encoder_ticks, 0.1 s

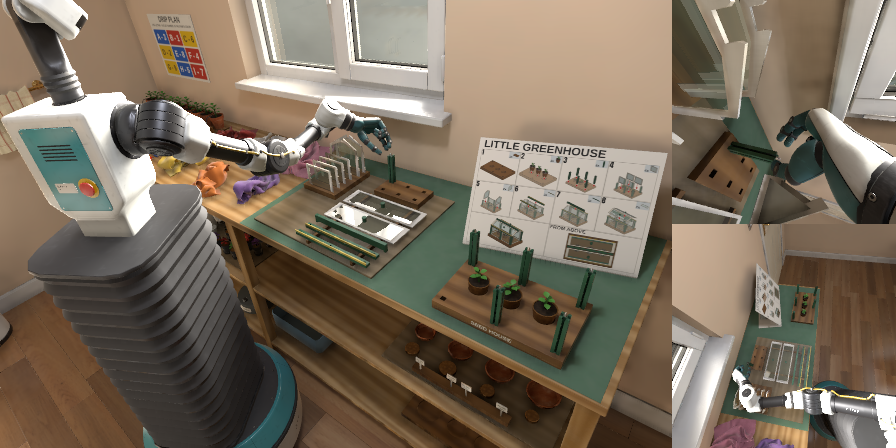R joints 46 21 43 -38 -65 13, 560 -592 912, -37 -61 -70, 85 -52 0, 30, tips 15 24 124, 24 69 125, 6 69 126, -10 40 66, -21 39 60. Torso joints 354. Base. Camera -755 -759 1555, 79 22 -58, 18 -97 -13
2575,2288,2535,1616,1311,2198,30,15,24,124,24,69,125,6,69,126,-10,40,66,-21,39,60,354,0,0,2048

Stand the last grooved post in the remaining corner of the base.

2569,2297,2509,1612,1338,2214,30,15,24,124,24,69,126,6,69,126,-10,40,65,-21,40,60,354,0,0,2048
